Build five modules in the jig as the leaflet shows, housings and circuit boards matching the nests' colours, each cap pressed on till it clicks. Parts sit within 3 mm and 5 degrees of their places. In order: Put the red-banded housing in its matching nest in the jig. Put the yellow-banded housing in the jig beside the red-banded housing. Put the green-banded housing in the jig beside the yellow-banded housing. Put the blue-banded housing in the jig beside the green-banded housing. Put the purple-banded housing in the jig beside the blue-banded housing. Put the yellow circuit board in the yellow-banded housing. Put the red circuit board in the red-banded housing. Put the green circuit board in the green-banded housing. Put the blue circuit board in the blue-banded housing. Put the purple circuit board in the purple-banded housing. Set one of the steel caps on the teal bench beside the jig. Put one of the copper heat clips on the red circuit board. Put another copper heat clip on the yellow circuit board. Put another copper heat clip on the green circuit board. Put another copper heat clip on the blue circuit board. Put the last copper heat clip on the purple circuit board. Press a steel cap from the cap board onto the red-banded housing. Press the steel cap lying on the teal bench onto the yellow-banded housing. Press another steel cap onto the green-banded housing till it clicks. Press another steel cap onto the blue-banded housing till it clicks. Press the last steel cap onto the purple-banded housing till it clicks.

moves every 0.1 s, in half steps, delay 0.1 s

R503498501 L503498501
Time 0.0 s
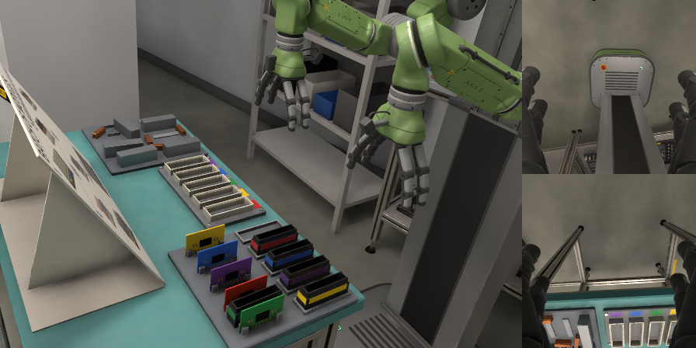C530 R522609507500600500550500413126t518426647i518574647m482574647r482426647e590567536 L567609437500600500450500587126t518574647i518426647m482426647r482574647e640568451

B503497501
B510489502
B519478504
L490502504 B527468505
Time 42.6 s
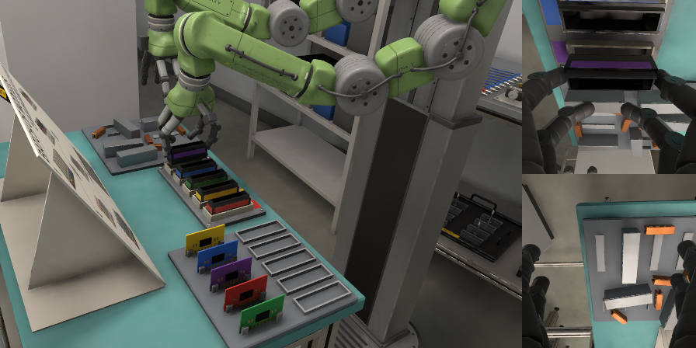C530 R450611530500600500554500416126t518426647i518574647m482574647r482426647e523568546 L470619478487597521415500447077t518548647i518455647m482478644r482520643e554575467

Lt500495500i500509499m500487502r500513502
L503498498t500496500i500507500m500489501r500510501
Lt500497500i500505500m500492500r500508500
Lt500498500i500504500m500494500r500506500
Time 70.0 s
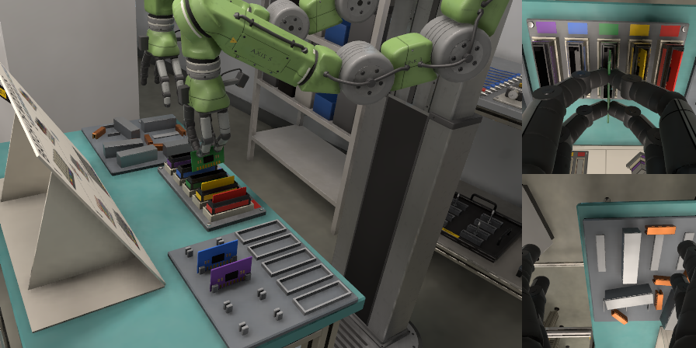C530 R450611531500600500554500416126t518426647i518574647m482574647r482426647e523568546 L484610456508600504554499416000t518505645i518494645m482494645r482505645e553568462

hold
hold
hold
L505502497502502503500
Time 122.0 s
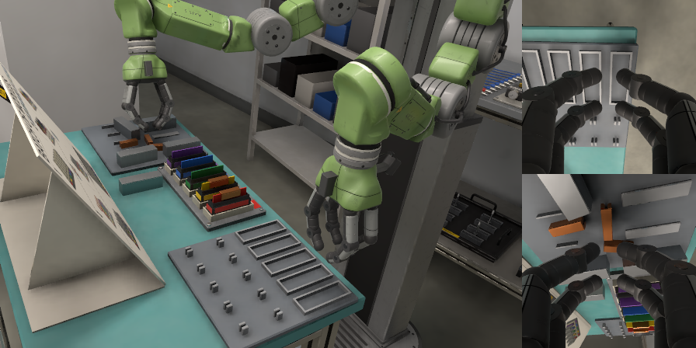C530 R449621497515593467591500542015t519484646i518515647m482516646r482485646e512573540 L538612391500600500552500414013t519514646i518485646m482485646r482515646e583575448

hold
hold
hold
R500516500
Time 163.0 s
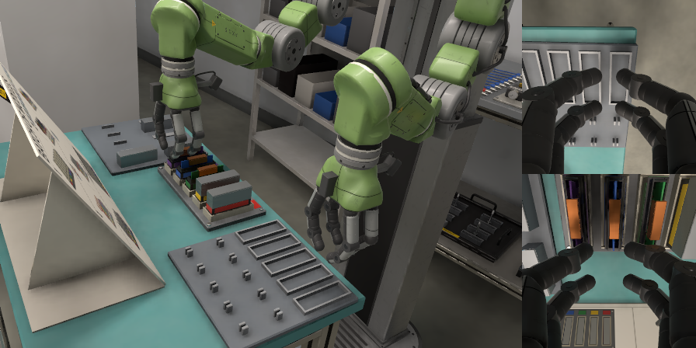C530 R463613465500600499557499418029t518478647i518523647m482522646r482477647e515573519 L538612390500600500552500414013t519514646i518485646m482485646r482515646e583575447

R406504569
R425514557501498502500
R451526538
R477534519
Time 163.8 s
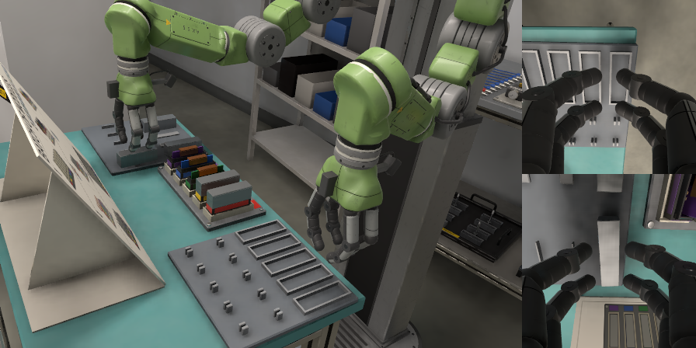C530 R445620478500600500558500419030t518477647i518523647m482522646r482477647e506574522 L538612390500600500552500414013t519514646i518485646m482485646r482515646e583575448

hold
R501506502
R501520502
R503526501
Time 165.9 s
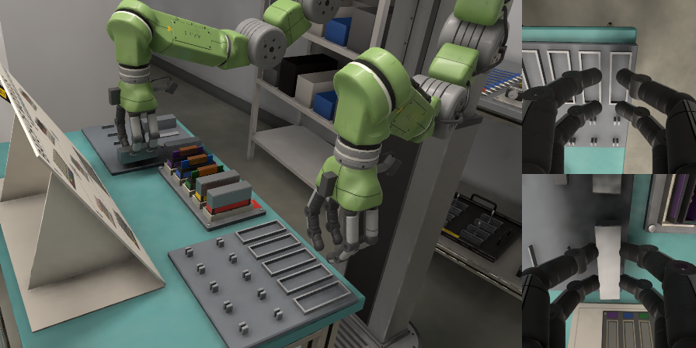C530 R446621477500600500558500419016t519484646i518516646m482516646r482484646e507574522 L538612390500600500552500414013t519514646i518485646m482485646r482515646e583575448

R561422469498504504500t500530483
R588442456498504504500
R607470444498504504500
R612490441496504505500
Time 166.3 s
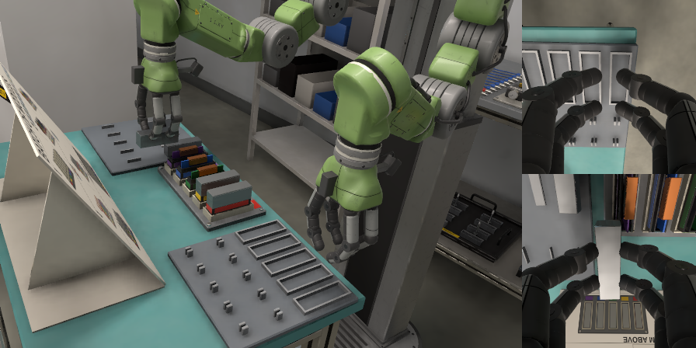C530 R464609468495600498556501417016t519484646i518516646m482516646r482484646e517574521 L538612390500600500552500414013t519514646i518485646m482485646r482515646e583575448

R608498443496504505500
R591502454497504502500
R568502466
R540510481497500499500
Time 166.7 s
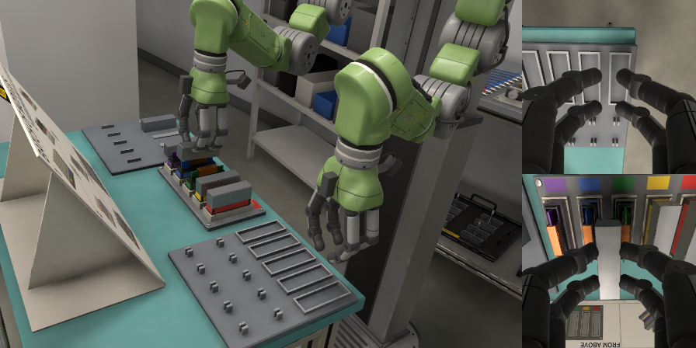C530 R484609456492600495554500416016t519484646i518516646m482516646r482484646e526577519 L538612390500600500552500414013t519514646i518485646m482485646r482515646e583575447

R516518495
R504514502
hold
hold
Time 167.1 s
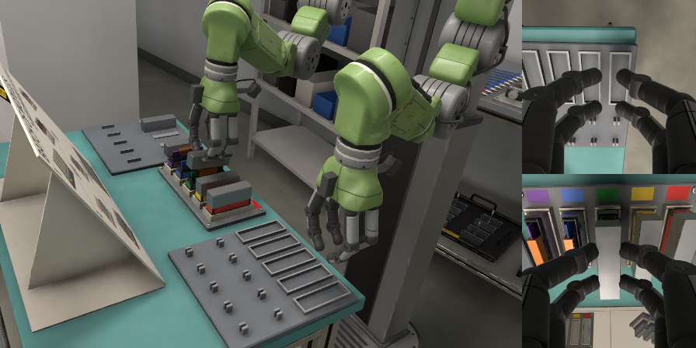C530 R485611456492600495554500416016t519484646i518516646m482516646r482484646e527579520 L538612390500600500552500414013t519514646i518485646m482485646r482515646e583575447

R501498502
R501500502
R502510503502502499500
R502522503
R501522502
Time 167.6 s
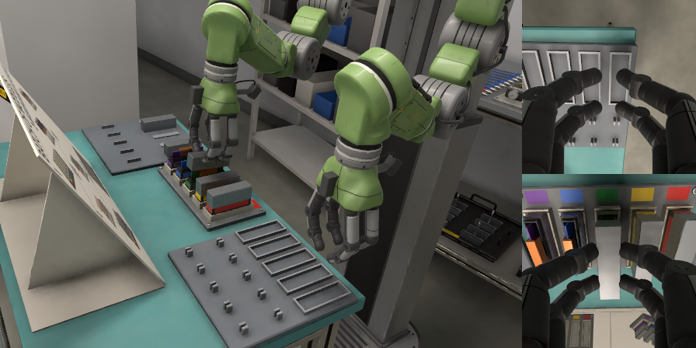C530 R485613456493600496553500415016t519484646i518516646m482516646r482484646e527580520 L538612390500600500552500414013t519514646i518485646m482485646r482515646e583575448

R501516502
R498510501
R498506501502500499500
R497506502504500495500
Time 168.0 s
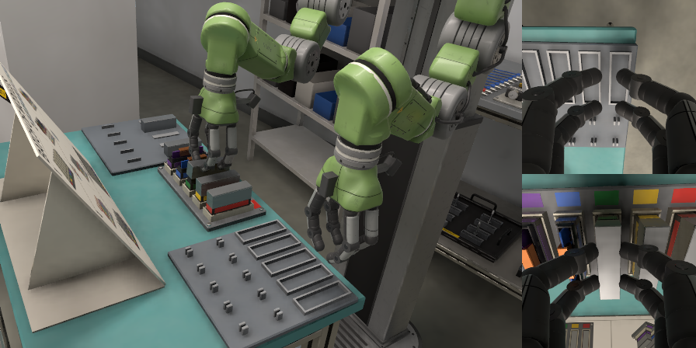C530 R485617456493600496553500415016t519484646i518516646m482516646r482484646e527581520 L538612390500600500552500414013t519514646i518485646m482485646r482515646e583575448

R496508500506500491500
R497510499505500490500
R498514501503500493500
R501518502502500496500
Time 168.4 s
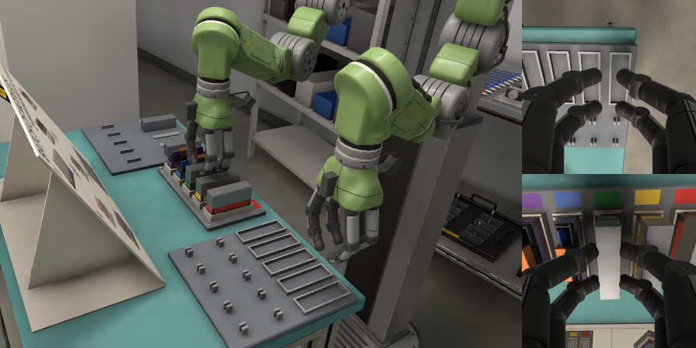C530 R484619455499600500553500415016t519484646i518516646m482516646r482484646e525579517 L538612390500600500552500414013t519514646i518485646m482485646r482515646e583575448

R502524503
R502524503
R502522503
R500514504
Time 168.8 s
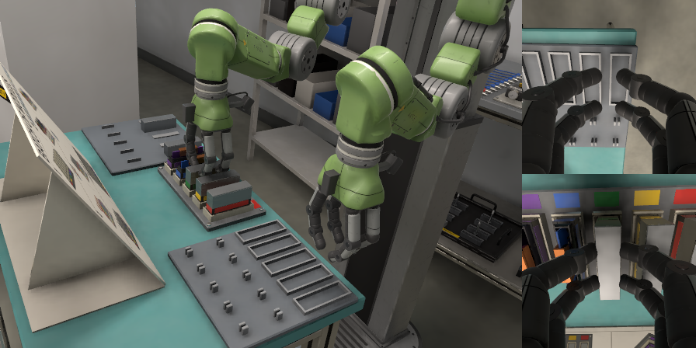C530 R485619455500600500553500415016t519484646i518516646m482516646r482484646e524579517 L539611391499600500552500414013t519514646i518485646m482485646r482515646e583575447

R502508503
R502504503
R502500503
hold
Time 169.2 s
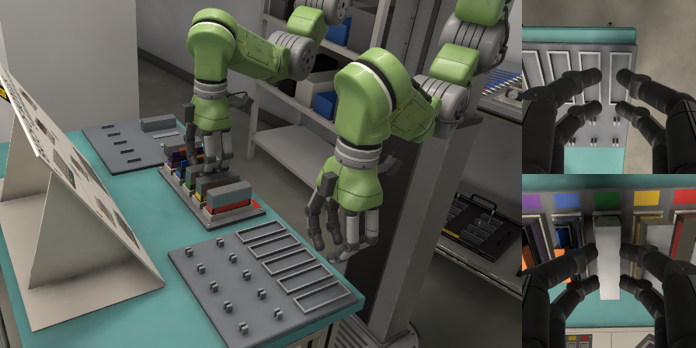C530 R484619455500600501553500415016t519484646i518516646m482516646r482484646e524579517 L538612390500600500552500414013t519514646i518485646m482485646r482515646e583575447

hold
hold
hold
Rt500521490i500469484m500470484r500531484
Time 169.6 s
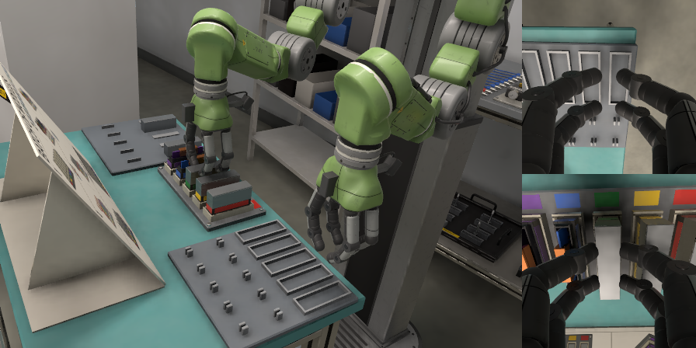C530 R485619455500600501553500415016t519484646i518516646m482516646r482484646e524579517 L538612390500600500552500414013t519514646i518485646m482485646r482515646e583575447

Rt500505498i500492497m500492497r500508497
Rt500499500i500501500m500501500r500499500
Rt500499500r500499500
Rt500499500i500501500m500501500r500499500
Rt500498500i500502500m500502500r500499500
Rt500497500i500503500m500503500r500498500
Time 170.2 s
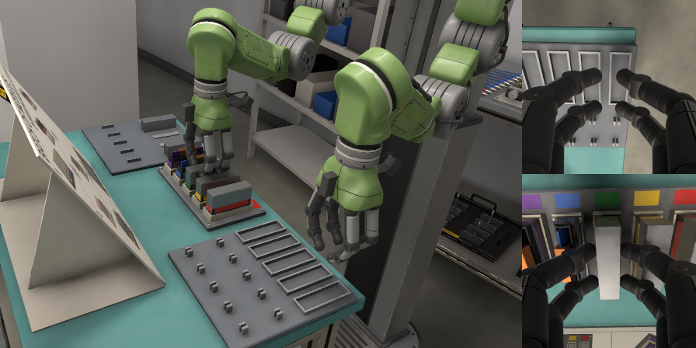C530 R485619455500600501553500415022t519481646i518518646m482518646r482481646e524579517 L538612390500600500552500414013t519514646i518485646m482485646r482515646e583575447

Ri500503500m500503500r500498500
Rt500500499i500503500m500503500
Ri500503500m500503500
R501494502t500501500
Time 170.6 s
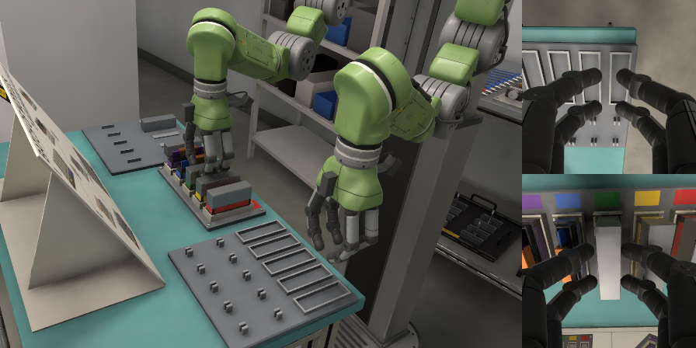C530 R484619456500600500553500415024t519479645i518520646m482520645r482479646e524579517 L538612390500600500552500414013t519514646i518485646m482485646r482515646e583575447

R501476502i500503501m500503501
R500464507i500501501m500501501
R492470521t500499501m500501501r500499500
R482482542t500498501
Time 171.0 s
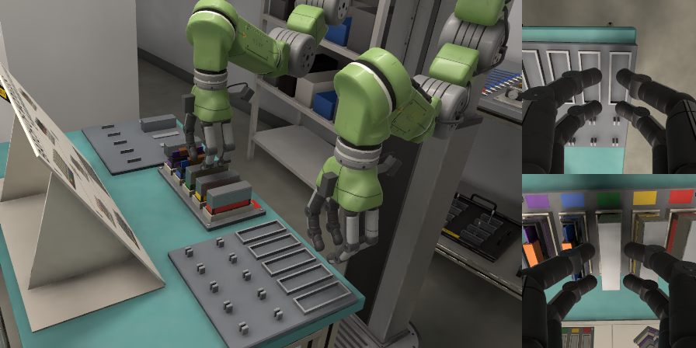C530 R484613457500600500553500415027t519479646i518522647m482522647r482479646e524576518 L538612390500600500552500414013t519514646i518485646m482485646r482515646e583575447

R467492575i500501500r500498500
R456498602
R449500613500500500500t500499500
R449502610
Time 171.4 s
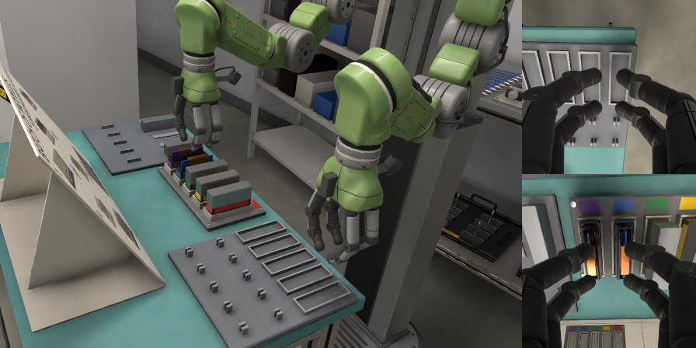C530 R475612477500600500553500415029t519478647i518523647m482523647r482477647e525577529 L538612390500600500552500414013t519514646i518485646m482485646r482515646e583575447

R457514593
R470526569501500502500
R483534537
R494532513
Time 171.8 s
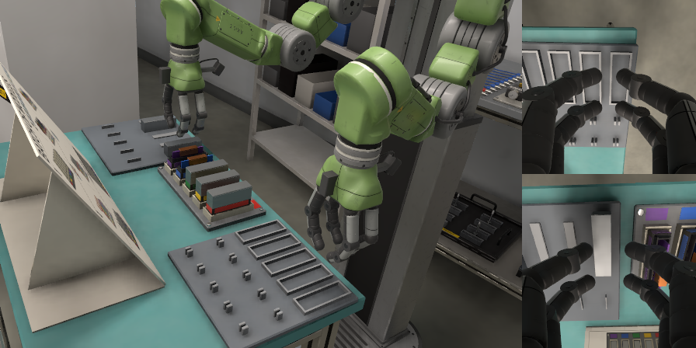C530 R468617492500600499553500415030t519477647i518523647m482523647r482477647e526580536 L538612391500600500552500414013t519514646i518485646m482485646r482515646e583575447

R499518503
hold
R502498503
R502498503
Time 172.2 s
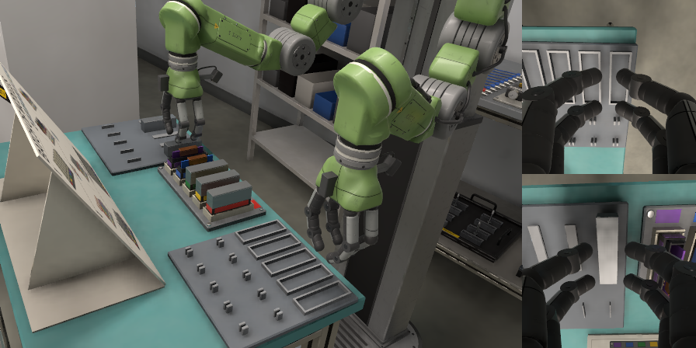C530 R467620492500600500553500415030t519477647i518523647m482523647r482477647e526582536 L538612390500600500552500414013t519514646i518485646m482485646r482515646e583575447

hold
hold
R502504503
R505508504500502500500
R505514504
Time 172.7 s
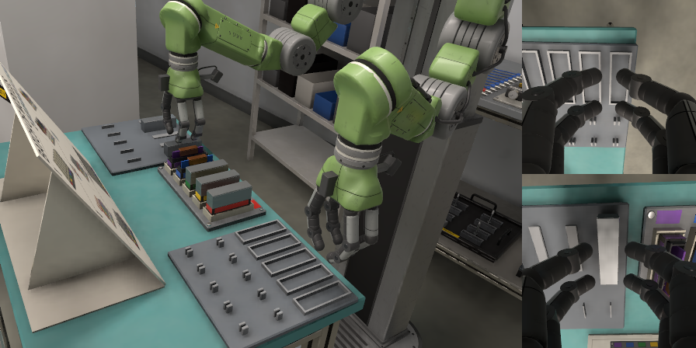C530 R467621492500600500553500415030t519477647i518523647m482523647r482477647e527582536 L538612390500600500552500414013t519514646i518485646m482485646r482515646e583575447

R502518503e503504501
R501518502e501502502
R501516502e501502502
R501510502
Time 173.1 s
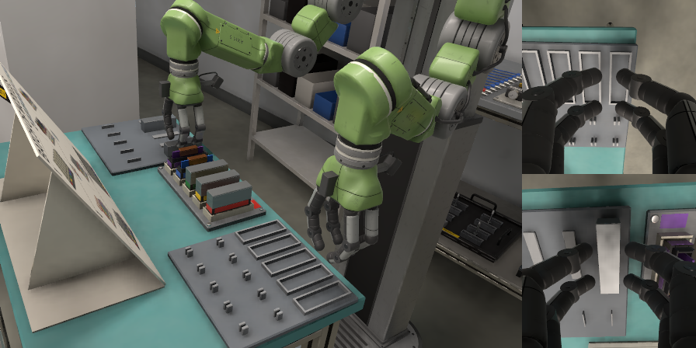C530 R468624493500600500553500415030t519477647i518523647m482523647r482477647e527583537 L538612390500600500552500414013t519514646i518485646m482485646r482515646e583575447

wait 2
Rt500501500i500499500m500499500r500501500
Rt500505500i500495500m500495500r500505500
Rm500495500
Rt500505500i500495500m500495500r500505500
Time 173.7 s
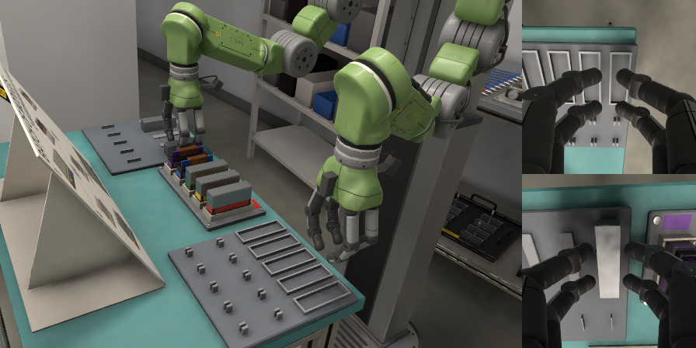C530 R468625493500600500553500415024t519480647i518521647m482520647r482479647e528583537 L538612390500600500552500414013t519514646i518485646m482485646r482515646e583575448

Rt500505500i500495500m500495500r500505500
Rt500502499i500498499m500497499r500502499
Rt500514494i500479491m500479491r500520491
Rt500526487i500464480m500463479r500536480
Rt500532481i500456471m500456470r500543471
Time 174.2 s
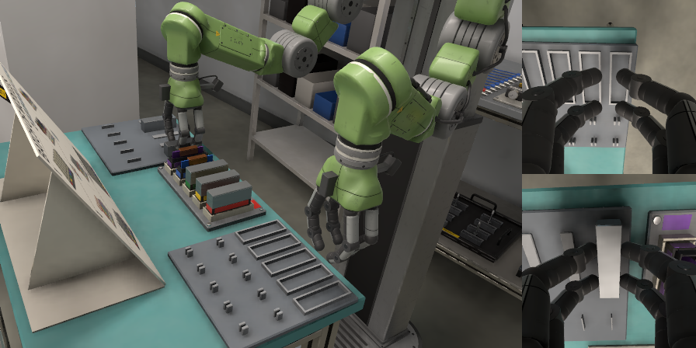C530 R468625493500600500553500415018t519484646i518517646m482517646r482483646e528583537 L538612390500600500552500414013t519514646i518485646m482485646r482515646e583575447

R503484501m500457472
R504464495r500542473
R513442475498500501500t500530483m500457472
R523422450498500504500
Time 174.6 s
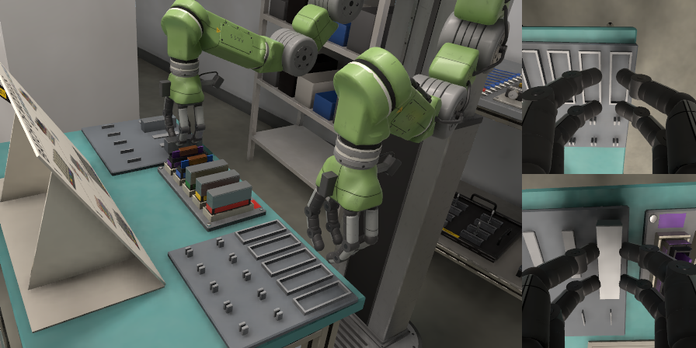C530 R468620491500600500552500415016t519485646i518517646m482516646r482484645e527580536 L538612390500600500552500414013t519514646i518485646m482485646r482515646e583575447

R534434426497498507500
R543462407495498508500
R540484410494498506500
R532496427494498506500
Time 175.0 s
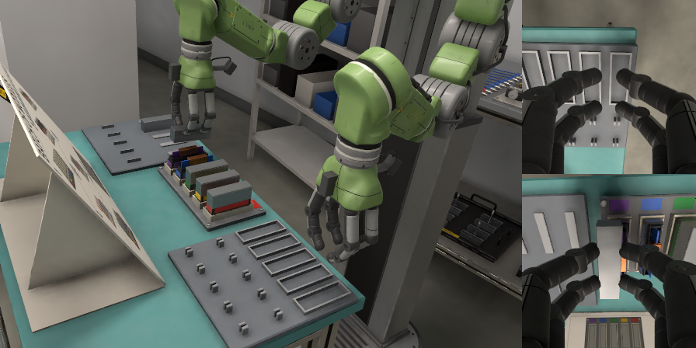C530 R476609474494600497553501415016t519485646i518517646m482516646r482484645e526577528 L538612390500600500552500414013t519514646i518485646m482485646r482515646e583575447

R520508457
R509516485
R502514499
hold
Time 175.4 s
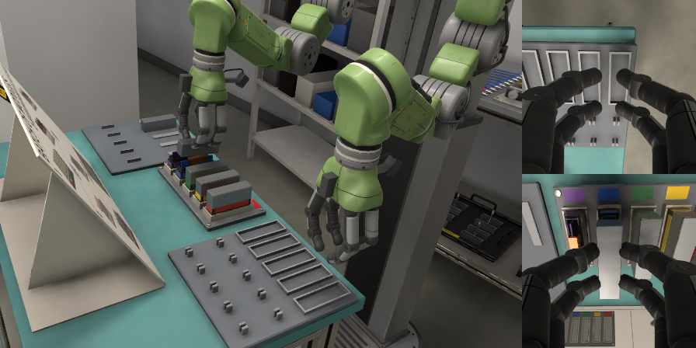C530 R479611465492600496554501416016t519485646i518517646m482516646r482484645e527579525 L538612390500600500552500414013t519514646i518485646m482485646r482515646e583575448

hold
R502498503
hold
R502508503497500499500
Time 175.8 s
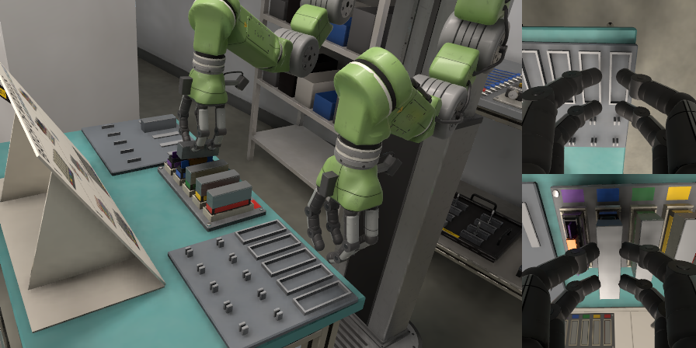C530 R479611465492600495554500416016t519485646i518517646m482516646r482484645e527579525 L538612390500600500552500414013t519514646i518485646m482485646r482515646e583575448

R502518503496498498500
R500520504499496498500
R500518504
R499514503
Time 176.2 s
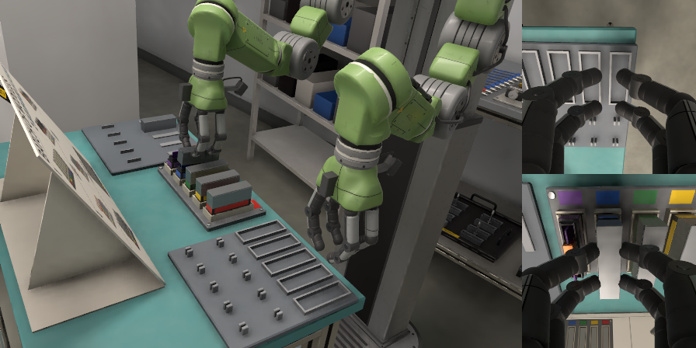C530 R479616466493600494555499417016t519485646i518517646m482516646r482484645e527582526 L538612390500600500552500414013t519514646i518485646m482485646r482515646e583575448

R497508499
R496506498502500496500
R497508499505500490500
R498510501505500490500
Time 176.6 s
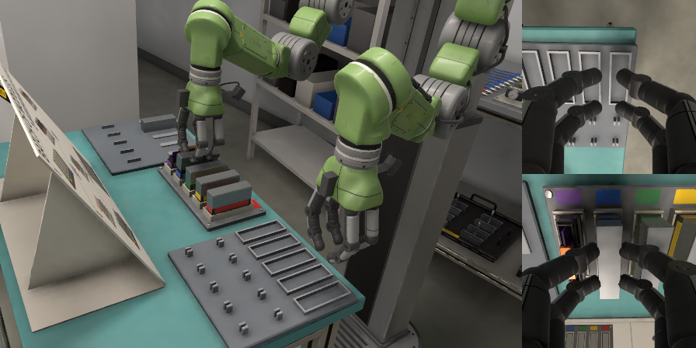C530 R479618465497600496555498417016t519485646i518517646m482516646r482484645e525581525 L538612390500600500552500414013t519514646i518485646m482485646r482515646e583575448

R498512501505500492500
R501516502
R502522503
R502526503
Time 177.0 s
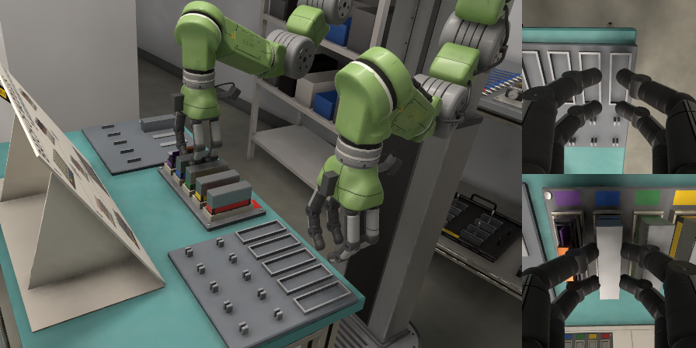C530 R478619465500600498555498417016t519485645i518517646m482516646r482484645e524580523 L538612391499600500552500414013t519514646i518485646m482485646r482515646e583575447

hold
R500518504
R502510503
R502504503
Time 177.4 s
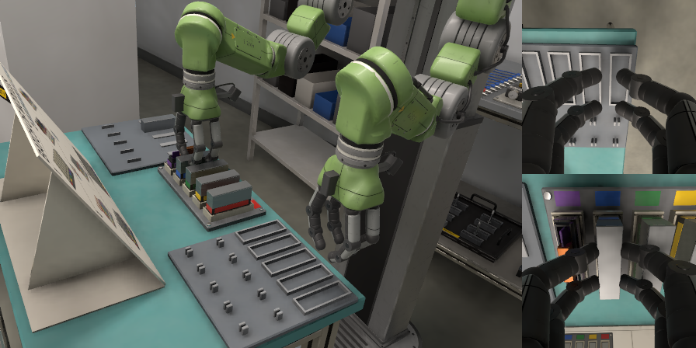C530 R478619465501600498555498417016t519485645i518517646m482516646r482484645e524580523 L538612391500600500552500414013t519514646i518485646m482485646r482515646e583575447

R502500503
hold
R502500503
hold
hold
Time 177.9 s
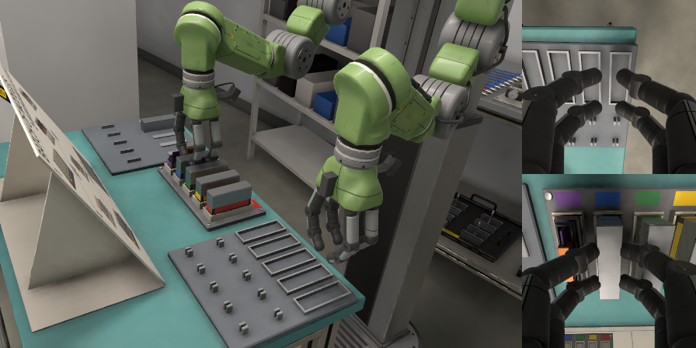C530 R478619465501600499555498417016t519485645i518517646m482516646r482484645e524580523 L538612390500600500552500414013t519514646i518485646m482485646r482515646e583575447

Rt500520490i500470485m500470484r500529485
Rt500505499i500492498m500492498r500508498
Rt500499500i500501500m500501500r500499500
Rt500499500i500501500m500501500r500499500
Rt500499500i500501500m500501500r500499500
Rt500498500i500501500m500501500r500499500
Rt500497500i500502500m500502500r500498500
Rm500503499r500497499
Ri500502500r500498500
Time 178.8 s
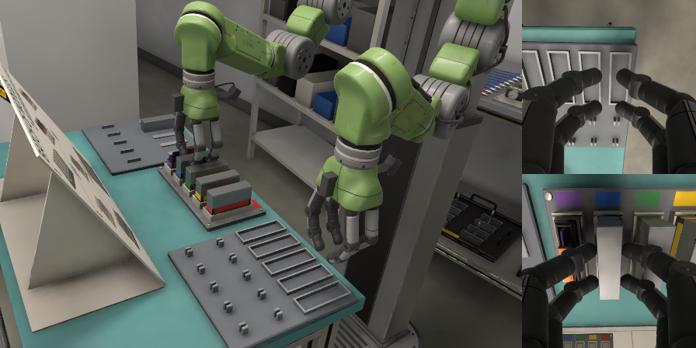C530 R478619465501600498555498417024t519480646i518520646m482519646r482480646e524580523 L538612390500600500552500414013t519514646i518485646m482485646r482515646e583575448

Rr500499500
R501494502i500502499r500501500
R501478502m500502501r500501500
R499466503i500501500
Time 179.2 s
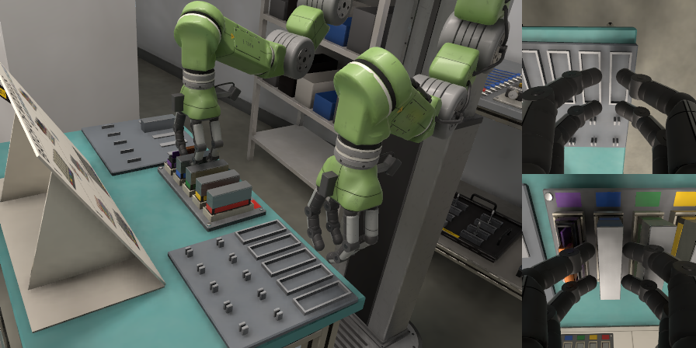C530 R478618465501600498555498417026t519480646i518522646m482521645r482479645e524579523 L538612390500600500552500414013t519514646i518485646m482485646r482515646e583575448

R500474507t500499500r500499501
R493488519t500498500i500500501r500498501
R478496544i500500501
R463498573
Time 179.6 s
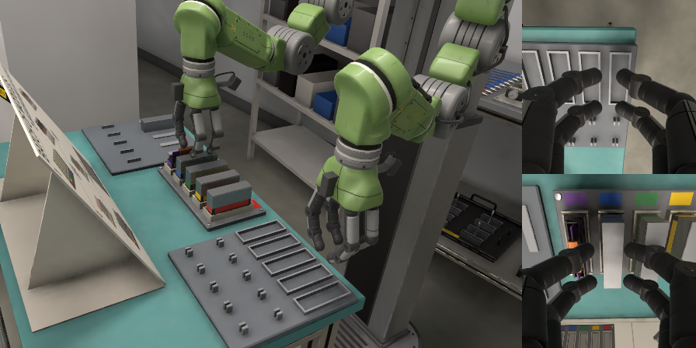C530 R477613468501600498555498417028t519478646i518523646m482523646r482478646e524577525 L538612390500600500552500414013t519514646i518485646m482485646r482515646e583575448

R451500598502502499500r500499500
R443500612503502501500
R440500619
R440500619501502502500
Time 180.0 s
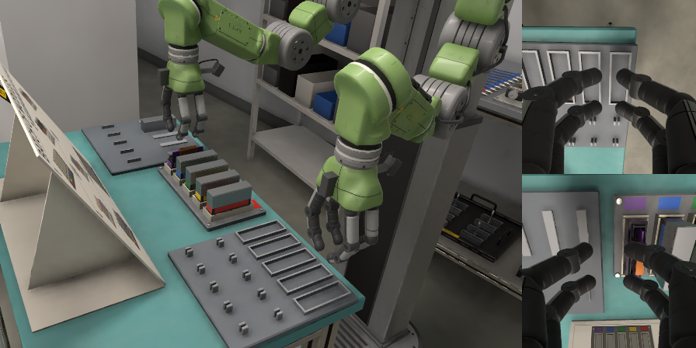C530 R466614490501600499555498416029t519478646i518523647m482523646r482478646e523577535 L538612390500600500552500414013t519514646i518485646m482485646r482515646e583575447

R441500616
R444500609
R455510593
R466518566504502502500
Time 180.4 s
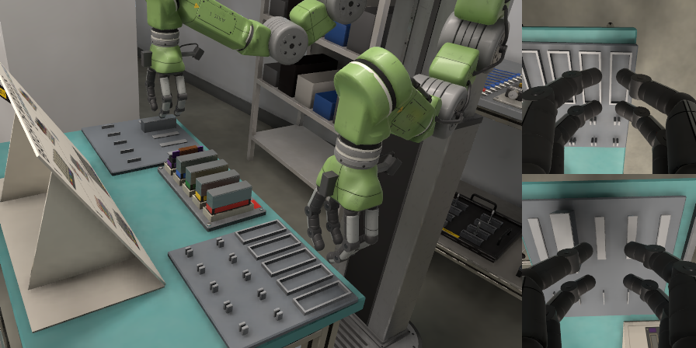C530 R453614514501600498554498416029t519478646i518523647m482523646r482477646e520577542 L538612390500600500552500414013t519514646i518485646m482485646r482515646e583575447

R480528536
R492528514
R500516504
R503504501
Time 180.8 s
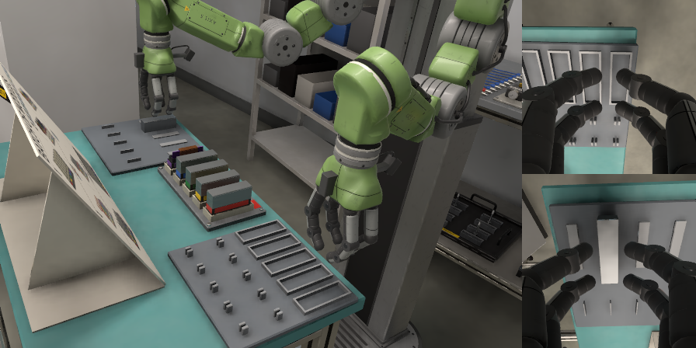C530 R449620521500600500553500415029t519478646i518523647m482523646r482477646e520579543 L538612391500600500552500414013t519514646i518485646m482485646r482515646e583575447

Re506468501
hold
R501502502
R501516502500498500500
